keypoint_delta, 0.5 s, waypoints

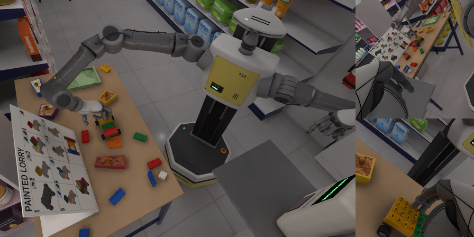R -270 783 576, 1 100 0, 87 0 50, 81, tips 11 2 134, 26 100 135, 7 99 135, -11 44 71. L 622 488 396, 1 100 0, 100 -1 -9, 55, tips 11 -2 134, 16 -100 136, 7 -47 80, -11 -44 71. Base. Camera 867, 13 77 62, 99 -16 0

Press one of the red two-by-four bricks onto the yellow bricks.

R488517506503499503495500499t500500500i500500500m500501500r500500499 L500500500496500500505500499t500499500m500500500r500500499 B500500500
